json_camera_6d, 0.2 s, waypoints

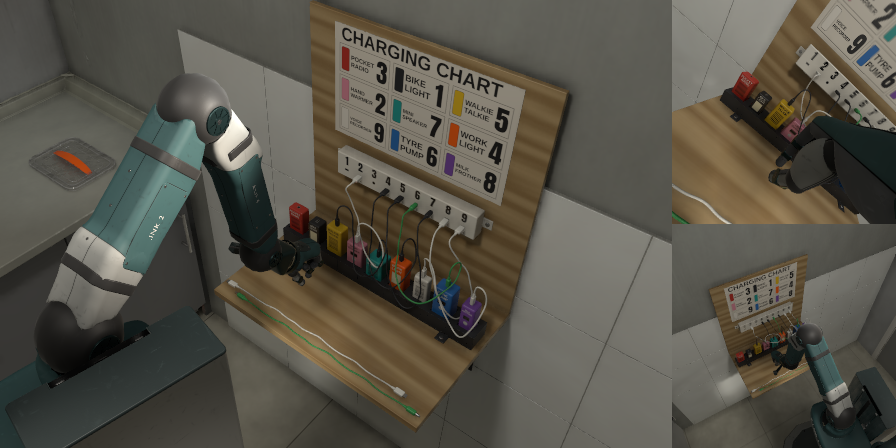R -66 112 1417, 4 66 75, 64 -59 49, 1, tips 15 36 125, 16 59 126, 7 44 74. Base. Camera 1989, 0 -74 -67
{"arm": {"position": [-0.066, 0.112, 1.417], "rotation": [-0.768, -0.457, 0.449, 0.640, -0.591, 0.491], "gripper": 0.001, "thumb": [0.015, 0.036, 0.125], "index": [0.016, 0.059, 0.126], "middle": [0.007, 0.044, 0.074]}, "base": [0.000, 0.000, 0.000]}

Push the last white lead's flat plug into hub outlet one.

{"arm": {"position": [-0.113, 0.111, 1.441], "rotation": [-0.780, -0.486, 0.394, 0.625, -0.583, 0.520], "gripper": 0.000, "thumb": [0.016, 0.044, 0.122], "index": [0.017, 0.051, 0.123], "middle": [0.007, 0.043, 0.073]}, "base": [0.000, 0.000, 0.000]}
